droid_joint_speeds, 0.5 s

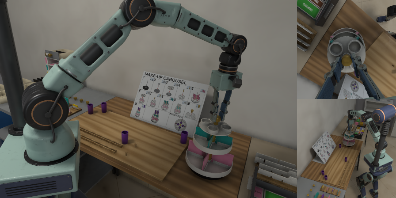R joints -16 43 -17 69 12 70 83, 631 68 258, 0 1 -100, -99 -11 0, 28. Torso joints 368. Base. Camera 159 -562 639, 25 88 -40, 97 -26 5

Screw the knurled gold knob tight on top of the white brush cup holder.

[-0.24, 0.05, -0.42, 0.04, 0.30, 0.03, 1.87, 0.99, 0.000, 0.000, 0.000, 0.000]
